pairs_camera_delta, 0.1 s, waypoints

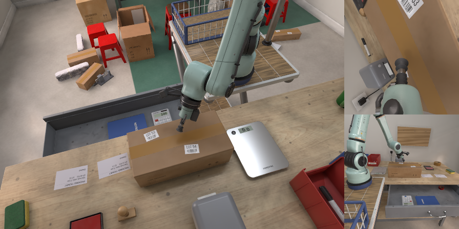R 26 55 705, -29 88 38, 4 -39 92, 40. Camera 926, -7 -59 -81

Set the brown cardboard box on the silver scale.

position x=+0 y=+0 z=+0 rotation rx=+0.0 ry=+0.1 rz=+0.0
